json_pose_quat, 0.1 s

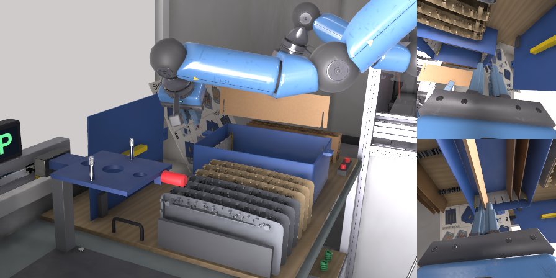R 580 93 275, 30 9 -95, -31 95 0, 2. L 584 425 258, 31 -63 -71, 90 44 0, 16. Base. Camera -178 1218 549, 64 -71 -30, -74 -67 3
{"right": {"position": [0.580, 0.093, 0.275], "rotation": [0.155, -0.155, 0.975, 0.024], "gripper": 0.002}, "left": {"position": [0.584, 0.425, 0.258], "rotation": [0.323, 0.491, 0.783, -0.201], "gripper": 0.016}, "base": [0.000, 0.000, 0.000]}

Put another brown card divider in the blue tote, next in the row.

{"right": {"position": [0.565, 0.139, 0.264], "rotation": [0.156, -0.158, 0.975, 0.024], "gripper": 0.000}}
